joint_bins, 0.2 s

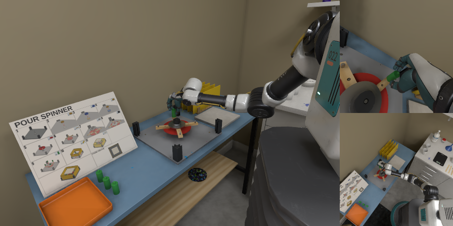R joints 14 38 73 8 -48 37, 507 -599 105, 17 -14 -98, 78 -59 22, 34, tips 14 22 124, 23 71 125, 6 71 125, -10 41 62, -21 40 56. Torso joints 442. Base. Camera 229 357 573, 27 -86 -44, -96 -28 -5

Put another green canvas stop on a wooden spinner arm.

127 135 144 134 113 130 92 128 128 128 128 128 128 129 128 129 128 128 128 128 128 129 128 128 128 128
